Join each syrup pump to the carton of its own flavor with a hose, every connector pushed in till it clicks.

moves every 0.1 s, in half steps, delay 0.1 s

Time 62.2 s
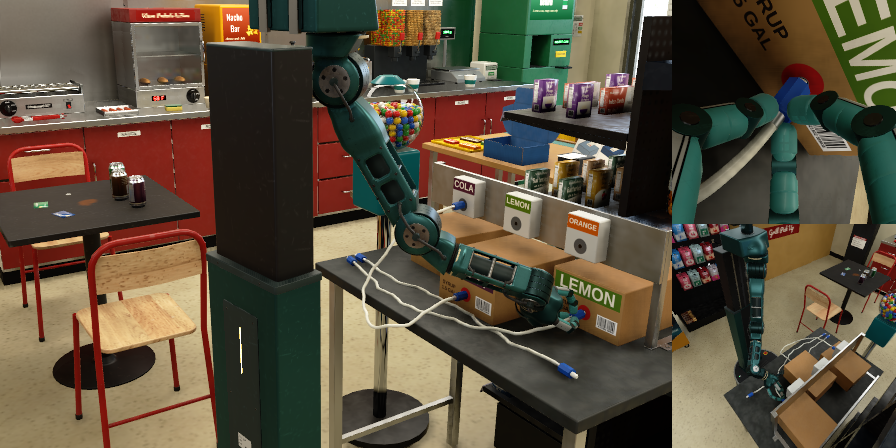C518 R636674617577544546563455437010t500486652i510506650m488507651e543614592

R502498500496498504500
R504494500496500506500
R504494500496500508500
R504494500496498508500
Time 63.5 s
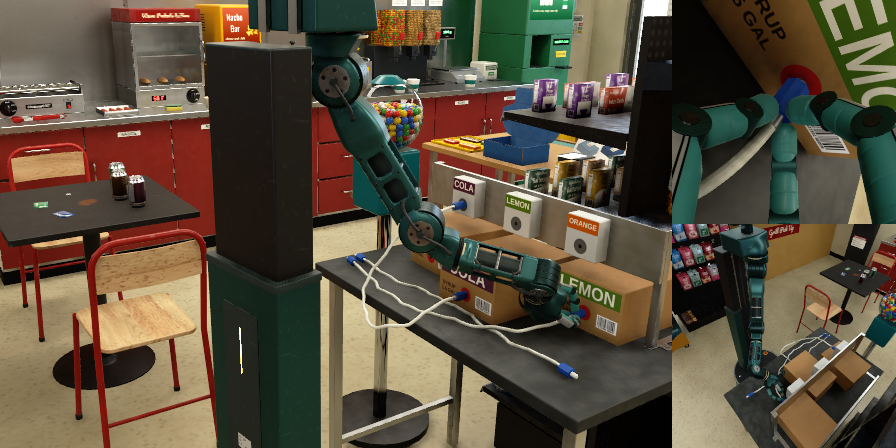C518 R637673617573551545567457440009t500487651i510506650m488507651e546613592

R527498513
R531496516
R535496518
R537496518
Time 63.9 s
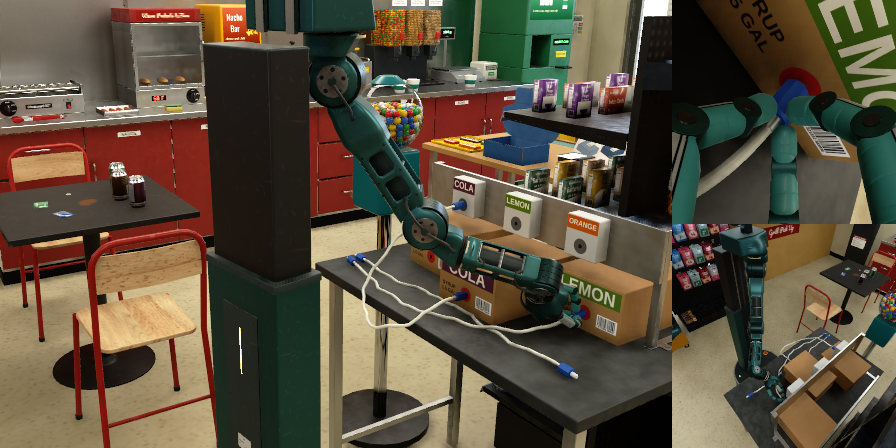C518 R638673618573552545568458440011t500485651i509505650m486508651e548611592

R539496518
R541496518
hold
hold
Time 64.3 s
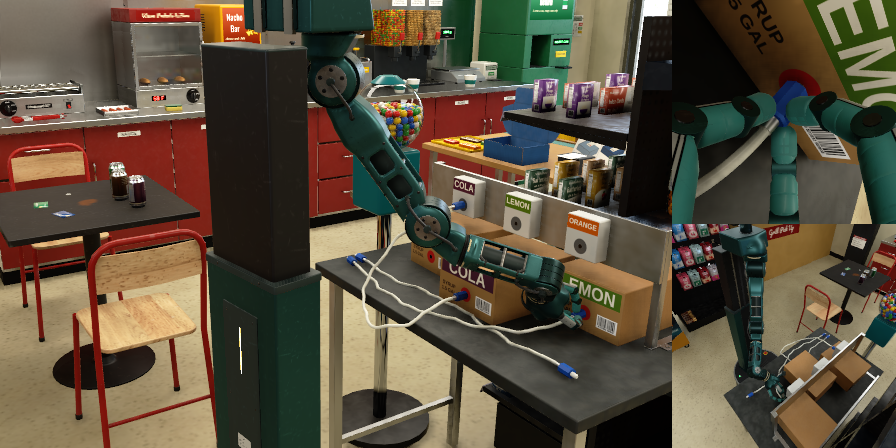C518 R638673618572552545568458440012t500485651i509505650m486508650e550610592

R541494518
R541492518
R541490518
R537492516
R533492514
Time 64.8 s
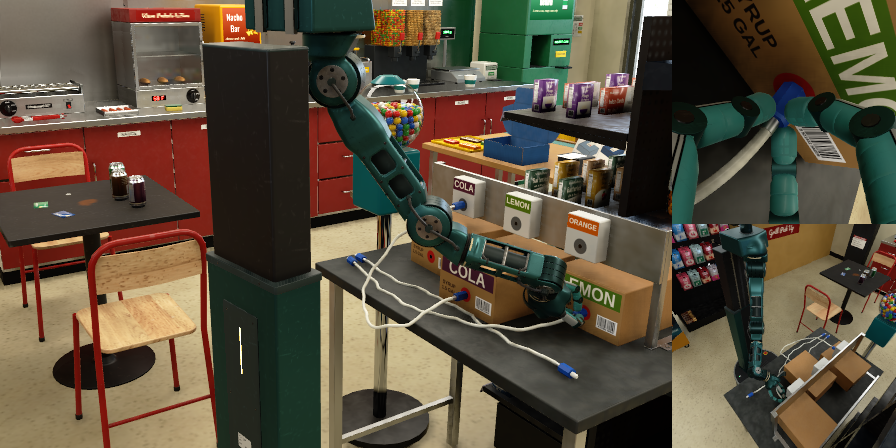C518 R639672618572552545568458440011t500485651i508505650m486508650e550610592

hold
hold
R520496509
R508498504
R502500502
